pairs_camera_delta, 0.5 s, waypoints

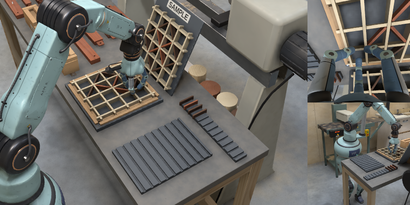R -77 -57 1497, 0 72 69, 10 -69 72, 27, tips 0 -19 147, 20 11 148, -20 12 148. Base. Camera 1092, -1 -70 -71

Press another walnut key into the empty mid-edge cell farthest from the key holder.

position x=+184 y=+54 z=-54 rotation rx=+0.6 ry=-20.5 rz=-20.7 grip=-6 thumb thumb_x=+0 thumb_y=+0 thumb_z=+0 index index_x=-4 index_y=-2 index_z=-1 middle middle_x=+4 middle_y=-2 middle_z=-1 | base forward=+0 left=+0 turn_left=+0.0
